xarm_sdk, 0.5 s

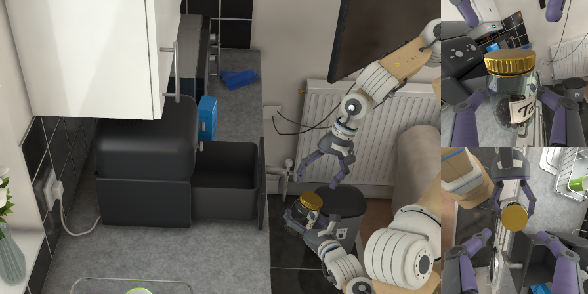R 382 32 275, 9 34 -94, 54 77 33, 81, tips 0 -49 146, 0 48 147. L 385 70 173, 89 -42 -19, -46 -82 -33, 58, tips 0 35 145, 0 -39 146. Camera -174 931 1256, 54 -53 -65, -68 -73 2
right.set_servo_cartesian([382.1, 32.5, 274.5, 160.6, -6.6, 147.1])
right.set_gripper_position(548)
right.move_thumb(0.0, -49.5, 145.8)
right.move_index(0.0, 48.4, 146.7)
left.set_servo_cartesian([385.1, 70.3, 173.1, -119.5, -67.6, -87.7])
left.set_gripper_position(392)
left.move_thumb(0.0, 35.4, 145.0)
left.move_index(0.0, -39.3, 146.1)

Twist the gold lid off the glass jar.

right.set_servo_cartesian([380.2, 30.8, 275.1, 160.6, -6.6, 147.1])
right.set_gripper_position(552)
right.move_thumb(0.0, -50.4, 146.2)
right.move_index(0.0, 48.8, 146.6)
left.set_servo_cartesian([383.8, 70.9, 172.8, -119.6, -67.6, -87.7])
left.set_gripper_position(291)
left.move_thumb(0.0, 7.8, 136.6)
left.move_index(0.0, 3.2, 132.2)
